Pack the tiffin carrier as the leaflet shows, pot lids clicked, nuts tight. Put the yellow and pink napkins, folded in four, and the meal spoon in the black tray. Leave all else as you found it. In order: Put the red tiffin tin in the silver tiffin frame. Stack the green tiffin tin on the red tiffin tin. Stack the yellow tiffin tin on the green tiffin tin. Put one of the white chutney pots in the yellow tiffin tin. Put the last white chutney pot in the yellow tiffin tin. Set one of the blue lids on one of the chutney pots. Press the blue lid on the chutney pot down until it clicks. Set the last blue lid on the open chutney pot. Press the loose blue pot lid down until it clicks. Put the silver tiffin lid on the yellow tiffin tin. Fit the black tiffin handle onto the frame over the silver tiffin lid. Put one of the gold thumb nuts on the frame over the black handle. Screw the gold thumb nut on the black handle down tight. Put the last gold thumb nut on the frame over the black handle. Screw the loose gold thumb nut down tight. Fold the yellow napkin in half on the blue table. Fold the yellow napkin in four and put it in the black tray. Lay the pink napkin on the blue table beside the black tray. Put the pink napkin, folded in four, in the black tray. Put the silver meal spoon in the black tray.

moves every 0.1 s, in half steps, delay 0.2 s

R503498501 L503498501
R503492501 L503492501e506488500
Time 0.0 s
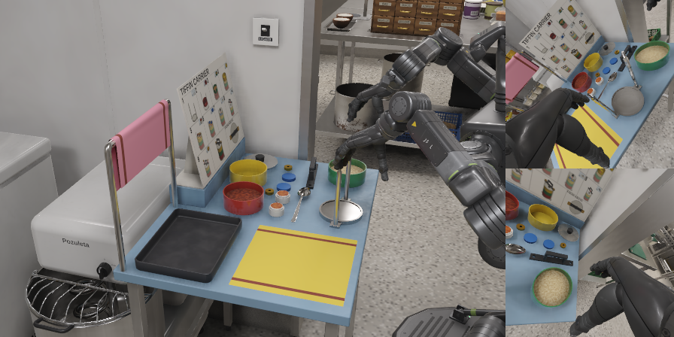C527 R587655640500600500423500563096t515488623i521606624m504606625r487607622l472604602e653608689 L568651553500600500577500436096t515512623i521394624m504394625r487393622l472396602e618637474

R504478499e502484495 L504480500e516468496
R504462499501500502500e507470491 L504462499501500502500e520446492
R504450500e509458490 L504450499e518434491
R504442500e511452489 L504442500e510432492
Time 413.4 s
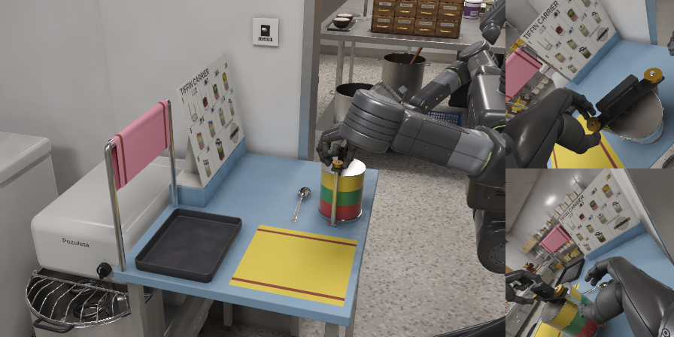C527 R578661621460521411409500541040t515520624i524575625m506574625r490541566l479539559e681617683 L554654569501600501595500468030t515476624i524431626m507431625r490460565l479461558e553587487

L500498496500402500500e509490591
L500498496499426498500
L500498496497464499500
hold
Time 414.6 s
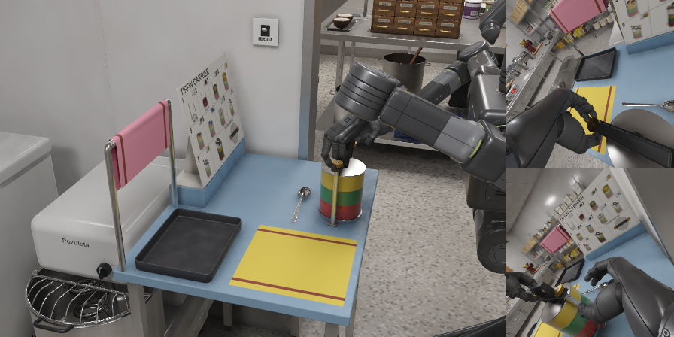C527 R578661621460521411409500541040t515520624i524575625m506574625r490541566l479539559e681617683 L554653569500600500592500540023t515476624i524438626m507438626r490460566l479461559e555584506

Lt501487497i499507497m499504497r500500497l500500498
Lt501486497
Lt501488497r500500497l501500497
L501498497500512500500i499508498m500505498r500500497l501499497
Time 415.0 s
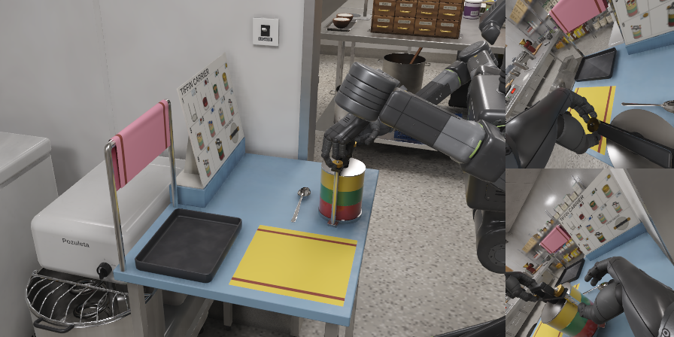C527 R578661622460521411409500541040t515520624i524575625m506574625r490541566l479539559e681617683 L554653569500600500592500540021t515474624i524439625m506439625r490460564l479461558e555585506

L499498498502536499500m500506498r500500497
L499498498502562499500r500500497l500500498
L499500498500582500500r500500497l500500498e493508429
L500500500501592502500
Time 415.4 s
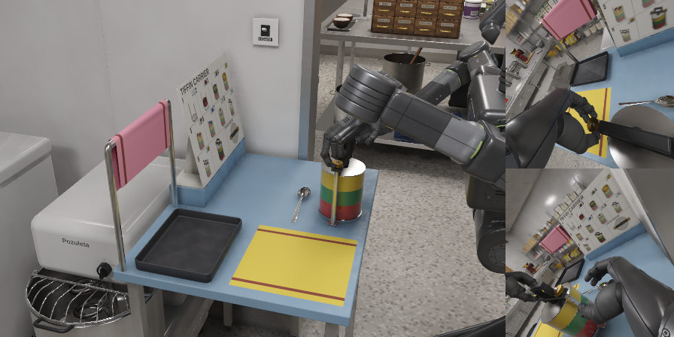C527 R578661622460521411409500541040t515520624i524575625m506574625r490541566l479539559e681617683 L554653569501600500599499517020t515474624i525439626m506439625r490460561l479460555e554585500

L502498499502594499500t501487497r500499497l500499498e500518408
L502498499502596499500t501485496i498509497m500506497l500499498
L502500499500596500500t500487497i498508497
L504500499500588500500t500485496i498509497r499499499l500499499
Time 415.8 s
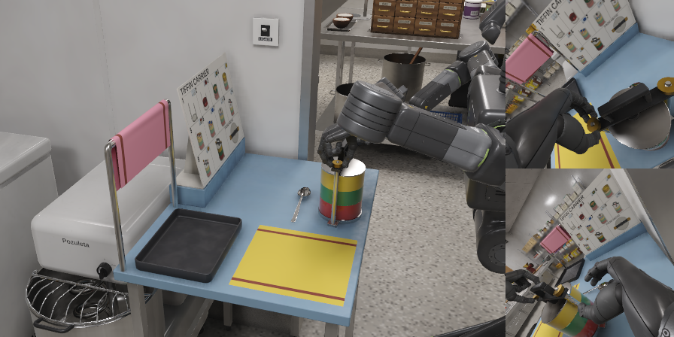C527 R578661621460521411409500541040t515520624i524575625m506574625r490541566l479539559e681617683 L554653569501600500587499452020t515474624i525439626m506439625r491459558l479460552e553589482

L504498499502574499500t501484496i498510497m500507497e508524445
L501498497502552499500r499499499l500499499
L501498497502526499500m499508497r500498499
Lm499508497
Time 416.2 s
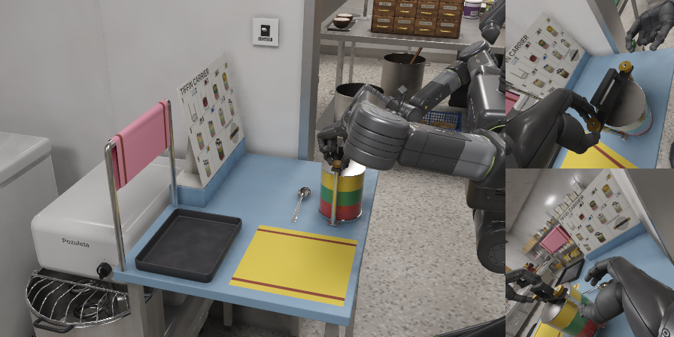C527 R578661621460521411409500541040t515520624i524575625m506574625r490541566l479539559e681617683 L554654569500600500551500414020t515474624i524439626m507439625r490459557l478458551e555594470

Lt500489498i498508498m500506498
hold
Lt500491498i499506498m500504498
Lt500496499i500503499m499502499
Lt500500499i501500500m499500500
Lt500501500i500499500m500499500
Lt500502500i500498500m500498500
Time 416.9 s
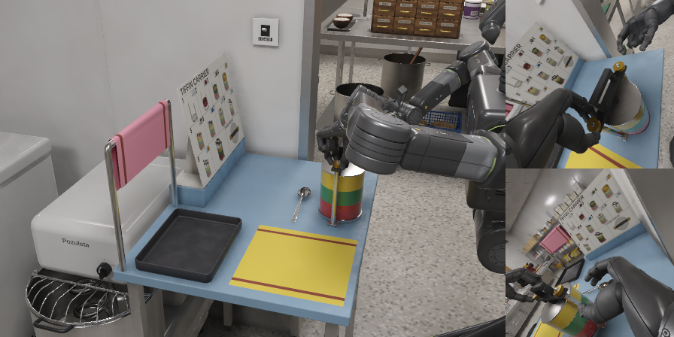C527 R578661621460521411409500541040t515520624i524575625m506574625r490541566l479539559e681617683 L554653569500600500548500412023t515476624i525437626m506437625r490457556l478458551e555595469

Lt500502500i499498500m500498500
Lt500503500i500497500m500497500
Lt500501500
Lt500499500i500496500m500496500r500501502l500501501
Lt500497500i499496499r500503503l501503503
L499498498500496500500r500502506l500501504
L499498498500466500500r500501504l500501503
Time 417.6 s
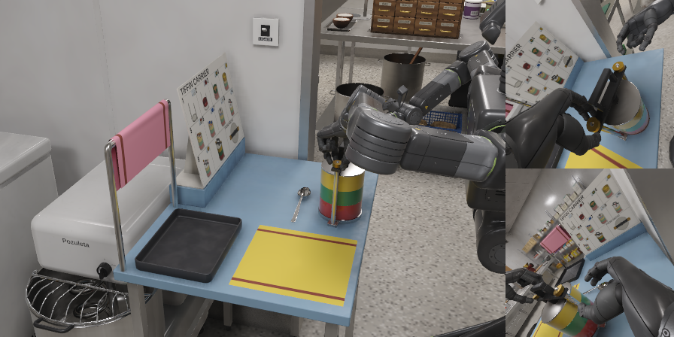C527 R578661621460521411409500541040t515520624i524575625m506574625r490541566l479539559e681617683 L554654569500600500548500412029t515477624i524432626m506432625r490458557l478459552e555595469

L500500496498430501500l500501506
L499500498498404501500r500500502e492460577
L499498498500392500500r500500502
L499498498500386500500r500500502e500460612
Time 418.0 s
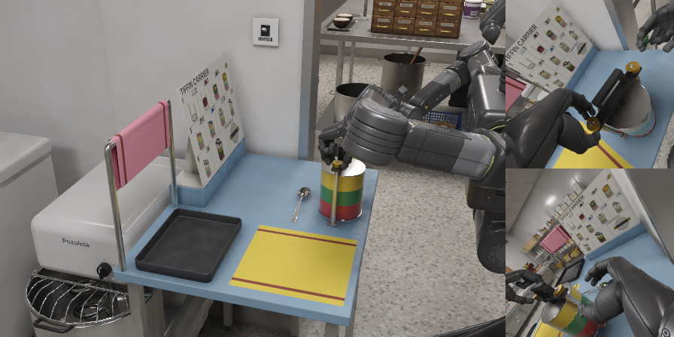C527 R578661621460521411409500541040t515520624i524575625m506574625r490541566l479539559e681617683 L554654569501600500580499440029t515475624i523431625m506432625r490460562l478461558e554591478

L499498496500386500500i500501500r500500502
L499498496498396501500r500500502
L500498496498410501500r500500502
L500498496498442501500
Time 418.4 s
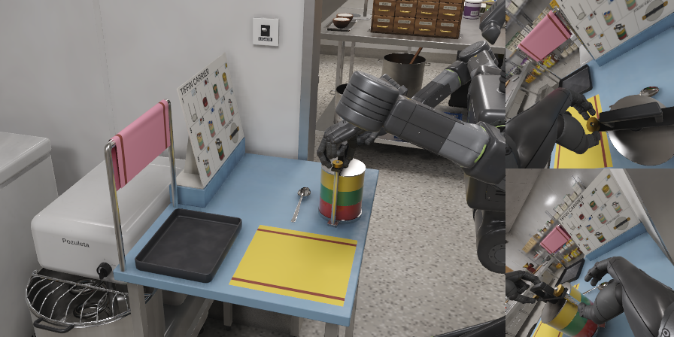C527 R578661622460521411409500541040t515520624i524575625m506574625r490541566l479539559e681617683 L554653569500600501599499515029t515475624i523431625m506431625r490460565l478461559e554585500

L500498496498474501500
hold
Lt501501500i500501500m500502500
L499500498i500504500m500505500
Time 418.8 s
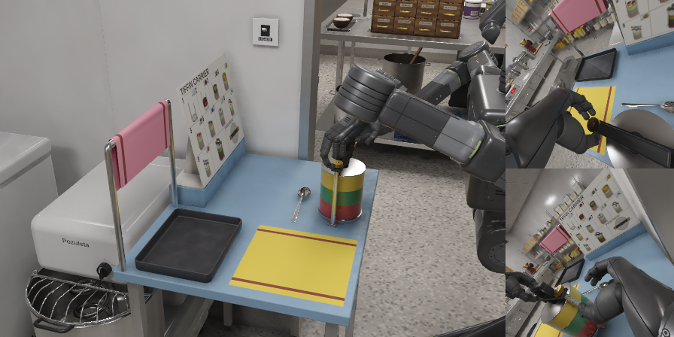C527 R578661621460521411409500541040t515520624i524575625m506574625r490541566l479539559e681617683 L554653569500600500592500540029t514475624i523432625m506431625r490460566l478461559e554585506

hold
Li500504500m500505500
Li500504500m500505500
Li500504500m500505500
